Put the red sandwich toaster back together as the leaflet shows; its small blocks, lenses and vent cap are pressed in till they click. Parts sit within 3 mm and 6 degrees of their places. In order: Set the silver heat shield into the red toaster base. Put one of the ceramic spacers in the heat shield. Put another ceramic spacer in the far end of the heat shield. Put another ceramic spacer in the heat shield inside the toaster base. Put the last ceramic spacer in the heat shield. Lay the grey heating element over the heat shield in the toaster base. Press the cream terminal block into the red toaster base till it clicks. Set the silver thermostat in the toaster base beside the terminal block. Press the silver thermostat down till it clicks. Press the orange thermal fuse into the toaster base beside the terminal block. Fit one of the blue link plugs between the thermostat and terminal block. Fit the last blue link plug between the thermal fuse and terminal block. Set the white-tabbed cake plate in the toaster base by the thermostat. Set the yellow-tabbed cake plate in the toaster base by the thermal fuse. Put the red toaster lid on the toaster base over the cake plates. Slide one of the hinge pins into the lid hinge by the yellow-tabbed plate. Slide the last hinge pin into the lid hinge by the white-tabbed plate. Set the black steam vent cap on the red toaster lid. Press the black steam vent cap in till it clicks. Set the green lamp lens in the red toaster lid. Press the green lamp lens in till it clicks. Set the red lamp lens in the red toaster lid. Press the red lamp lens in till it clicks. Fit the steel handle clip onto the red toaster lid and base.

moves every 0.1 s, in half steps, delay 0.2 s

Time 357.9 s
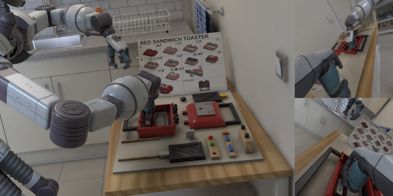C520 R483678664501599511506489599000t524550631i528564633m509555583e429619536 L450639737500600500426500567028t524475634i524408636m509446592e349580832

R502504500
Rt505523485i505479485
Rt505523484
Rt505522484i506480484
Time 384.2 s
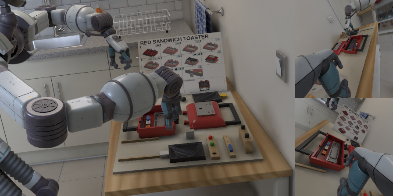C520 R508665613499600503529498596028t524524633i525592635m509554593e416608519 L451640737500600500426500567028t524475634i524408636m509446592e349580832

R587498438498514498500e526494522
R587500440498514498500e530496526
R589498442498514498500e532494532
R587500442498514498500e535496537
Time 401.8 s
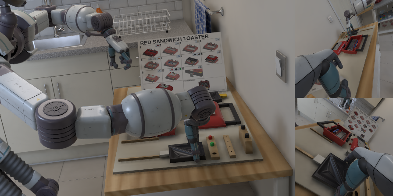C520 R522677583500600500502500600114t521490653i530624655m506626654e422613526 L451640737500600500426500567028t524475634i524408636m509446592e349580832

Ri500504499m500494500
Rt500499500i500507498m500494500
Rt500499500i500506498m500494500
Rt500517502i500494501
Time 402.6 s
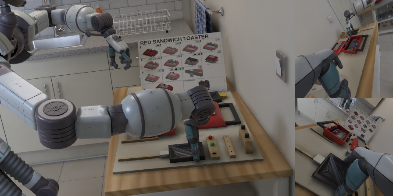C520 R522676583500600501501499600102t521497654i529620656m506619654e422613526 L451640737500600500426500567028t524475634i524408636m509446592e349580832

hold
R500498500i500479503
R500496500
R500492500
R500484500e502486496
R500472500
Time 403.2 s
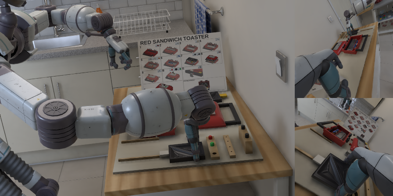C520 R522676583500600501501499600102t521496654i530619656m506618655e422613526 L451640737500600500426500567028t524475634i524408636m509446592e349580832

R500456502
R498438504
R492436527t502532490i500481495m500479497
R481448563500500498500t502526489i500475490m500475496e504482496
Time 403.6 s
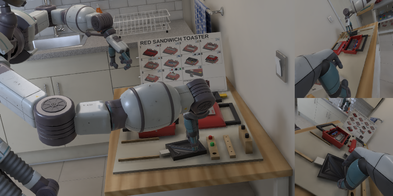C520 R522669584500600501502499600048t523533654i529599659m506605654e422610524 L451640737500600500426500567028t524475634i524408636m509446592e349580832

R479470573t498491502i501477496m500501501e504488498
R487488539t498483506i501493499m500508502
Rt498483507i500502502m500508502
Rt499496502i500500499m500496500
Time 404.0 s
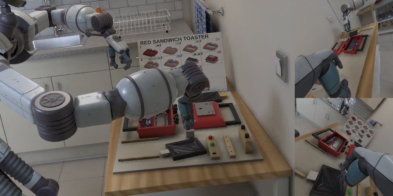C520 R519659595501600500501500600013t523548649i530573654m506591653e422606523 L451640737500600500426500567028t524475634i524408636m509446592e349580832

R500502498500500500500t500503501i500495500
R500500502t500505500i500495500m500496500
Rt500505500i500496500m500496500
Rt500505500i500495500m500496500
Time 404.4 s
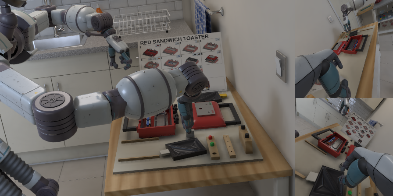C520 R519659595501600500502500600021t522539653i530572655m506592654e422606523 L451640737500600500426500567028t524475634i524408636m509446592e349580832

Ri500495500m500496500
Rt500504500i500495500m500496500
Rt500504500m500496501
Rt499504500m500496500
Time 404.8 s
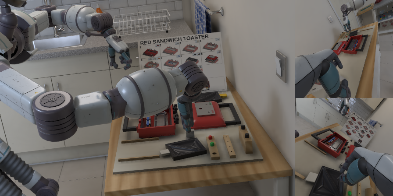C520 R519659595501600500502500600011t522545653i530566655m506587654e422606523 L451640737500600500426500567028t524475634i524408636m509446592e349580832

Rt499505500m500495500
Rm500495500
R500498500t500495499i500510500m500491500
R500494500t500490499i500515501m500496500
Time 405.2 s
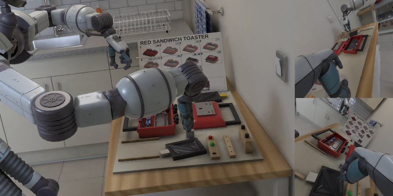C520 R519659595501600500502500600004t521549654i530565655m506581654e422606523 L451640737500600500426500567028t524475634i524408636m509446592e349580832

R500490500t500487500i500514500m500502500
R498488498t500487500i500511500m500508500
R498488498t500488500i500509499m500510500
R496492498500502500500t500488500i500510500m500511500
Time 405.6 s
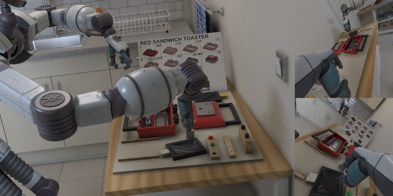C520 R519658595501600500502500600019t521539653i530579655m506578655e422606523 L451640737500600500426500567028t524475634i524408636m509446592e349580832

R492500495500504500500t500488500i500511500m500511500
R490510493t500488500i500511500m500511500
R490516493500504500500t500489500i500511500m500511500
R492518493t500489500i500511500m500511500
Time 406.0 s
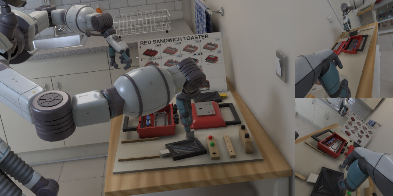C520 R518657594501600500503500600047t521524653i530592655m506592655e421605522 L451640737500600500426500567028t524475634i524408636m509446592e349580832

R490518493500504500500t500489500i500511500m500511500
R488522493500504502500t501488500i500511500m500511500
R487524491500506502500t501488500i500511500m500511500
R489522491t500488500i500511500m500511500
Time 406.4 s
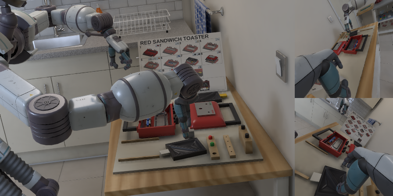C520 R516661593501600500506500600074t521511653i530606655m506606655e419607520 L451640737500600500426500567028t524475634i524408636m509446592e349580832

R490520493502504500500t500489500i500511500m500511500
R490518495502504500500t500489500i500511500m500511500
R490518493500504500500
R492514493500504500500e489496489
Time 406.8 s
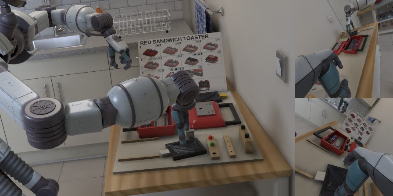C520 R513666591500600501509499600104t521496653i530621655m506620655e416609518 L451640737500600500426500567028t524475634i524408636m509446592e349580832

R492514495500504500500
R492512495
R494510498500502500500
R496508498
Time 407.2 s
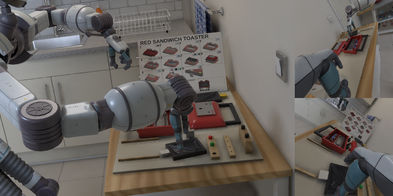C520 R512669590500600500512500599114t521490653i530625655m506625655e413609516 L451640737500600500426500567028t524475634i524408636m509446592e349580832

R496506498
R498504498
hold
hold
